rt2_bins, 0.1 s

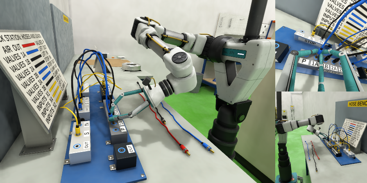R 617 39 74, 84 -15 -51, -19 -98 -3, 6, tips 0 -17 199, 6 2 198, -4 3 197. Base. Camera 682 523 354, -29 -89 -35, -96 29 6

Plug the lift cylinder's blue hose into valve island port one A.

0 128 128 128 128 128 128 221 128 129 127 127 128 128 127 129 128 128 128 128
